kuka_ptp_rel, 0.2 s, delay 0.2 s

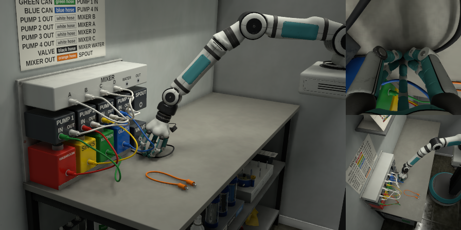R joints -29 77 63 15 19 -97, 692 373 17, 27 25 -93, -40 91 13, 19, tips 0 -18 146, 15 -5 145, 10 15 146, -10 13 145, -17 -5 146. Torso joints 878. Base. Camera -110 1666 641, 45 -84 -29, -88 -48 3

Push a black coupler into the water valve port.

PTP_REL {A1 0.00, A2 -0.05, A3 0.09, A4 0.06, A5 -0.05, A6 -0.06}
GRIP(6.4)
SET_thumb({thumb_x 0.0, thumb_y -4.0, thumb_z 3.1})
SET_index({index_x 5.3, index_y -2.1, index_z 3.4})
SET_middle({middle_x 3.4, middle_y 4.7, middle_z 3.8})
SET_ring({ring_x -4.4, ring_y 6.1, ring_z 4.5})
SET_little({little_x -6.2, little_y -2.6, little_z 3.6})
